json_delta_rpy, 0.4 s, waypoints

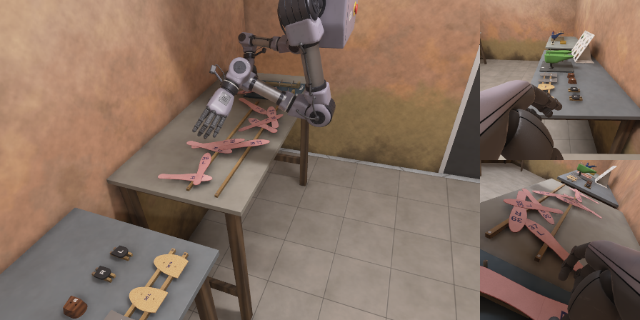R 442 -352 860, -22 0 -97, 4 100 -1, 30, tips 16 15 109, 24 77 110, 5 44 74, -11 40 66, -27 37 60. L 328 399 1053, 58 21 -79, 27 -96 -5, 96, tips 15 12 123, 26 -105 124, 5 -106 125, -16 -106 122, -40 -102 103. Base. Camera -247 1274 1628, 37 -72 -58, -92 -39 -9

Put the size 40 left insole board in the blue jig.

{"right": {"position": {"x": -0.3, "y": -1.7, "z": -45.1}, "rotation": {"roll": -1.3, "pitch": 0.2, "yaw": 0.5}, "thumb": {"thumb_x": 0.1, "thumb_y": -0.9, "thumb_z": 0.6}, "index": {"index_x": -0.1, "index_y": -0.5, "index_z": -0.1}, "middle": {"middle_x": 0.0, "middle_y": 0.2, "middle_z": 0.6}, "ring": {"ring_x": -0.2, "ring_y": 0.0, "ring_z": 0.1}, "little": {"little_x": -0.3, "little_y": -0.1, "little_z": 0.1}}, "left": {"position": {"x": 0.0, "y": 0.1, "z": 0.0}}, "base": {"forward": 0.1, "left": -0.1, "turn_left": 0.0}}
